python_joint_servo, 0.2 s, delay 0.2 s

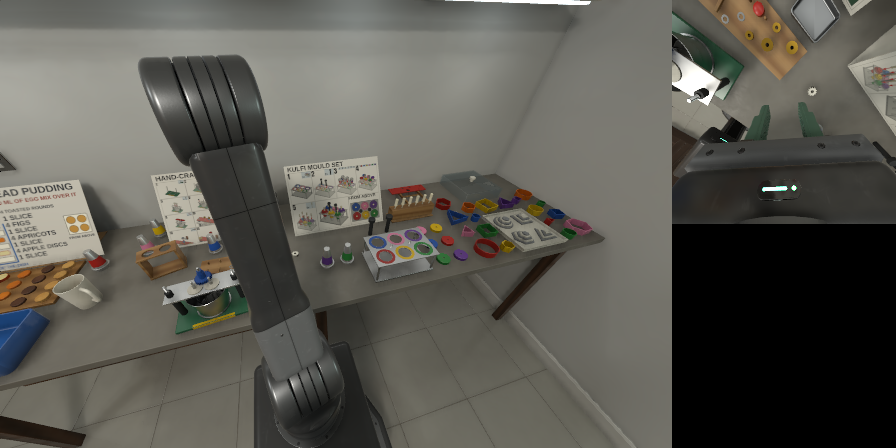R joints -14 27 89 1 64 -35, 513 51 190, 0 1 -100, 76 -66 -1, 40. Torso joints 474. Base. Camera -87 -22 685, 74 -20 -65, -27 -96 0
arm.servo_j([-0.250, 0.474, 1.560, 0.010, 1.109, -0.611])
arm.gripper.move(0.040)
torso.move(0.474)
base.move(0.000, 0.000, 0.000)

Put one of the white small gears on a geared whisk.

arm.servo_j([-0.105, 0.620, 1.558, 0.002, 0.962, -1.203])
